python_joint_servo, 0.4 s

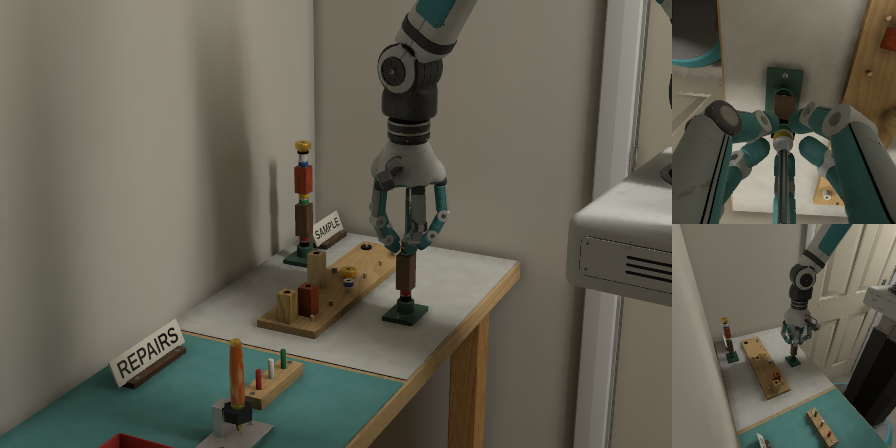R joints 8 30 119 0 31 34, 511 -61 121, 1 0 -100, 75 -66 0, 25, tips 0 -21 146, 19 -7 147, 13 16 146, -12 17 147, -20 -6 147. Torso joints 824. Camera -236 1257 683, 52 -79 -34, -84 -55 0
arm.servo_j([0.136, 0.517, 2.075, -0.001, 0.543, 0.591])
arm.gripper.move(0.025)
arm.move_thumb(0.000, -0.021, 0.146)
arm.move_index(0.019, -0.007, 0.147)
arm.move_middle(0.013, 0.016, 0.146)
arm.move_ring(-0.012, 0.017, 0.147)
arm.move_little(-0.020, -0.006, 0.147)
torso.move(0.824)

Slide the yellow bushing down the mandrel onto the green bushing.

arm.servo_j([0.136, 0.507, 2.079, -0.001, 0.549, 0.591])
arm.gripper.move(0.021)
arm.move_thumb(0.000, -0.018, 0.146)
arm.move_index(0.016, -0.005, 0.147)
arm.move_middle(0.010, 0.014, 0.146)
arm.move_ring(-0.010, 0.014, 0.147)
arm.move_little(-0.016, -0.005, 0.147)
